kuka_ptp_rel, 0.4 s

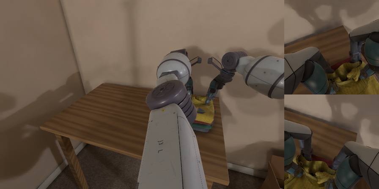R joints 119 13 -68 48 74 -86 56, 975 0 103, -41 39 -82, 83 -22 -52, 7, tips 21 30 153, 30 58 153, 7 58 153. L joints 124 5 -62 17 76 -89 6, 993 92 103, -55 -14 -82, -83 21 52, 4, tips 21 -33 153, 30 -58 153, 6 -58 153. Torso joints 261. Base. Camera 220 238 551, 87 15 -48, 15 -99 -5

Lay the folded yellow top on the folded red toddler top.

R: PTP_REL {A1 0.00, A2 -0.13, A3 -0.03, A4 -0.31, A5 -0.34, A6 0.60, A7 -0.77}
R: GRIP(0.0)
L: PTP_REL {A1 -0.86, A2 1.57, A3 0.30, A4 3.35, A5 0.00, A6 0.75, A7 1.78}
L: GRIP(0.0)
